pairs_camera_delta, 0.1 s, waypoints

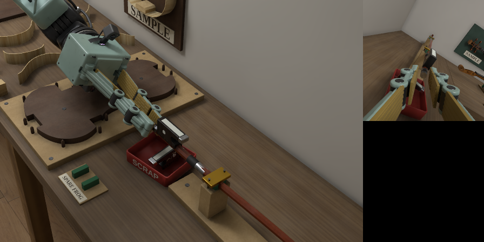R -62 2 903, 61 65 -46, -64 6 -76, 24. Camera 657, 5 -77 -64

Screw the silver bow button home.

position x=+0 y=-1 z=+0 rotation rx=-28.2 ry=-30.4 rz=+21.8 grip=-1
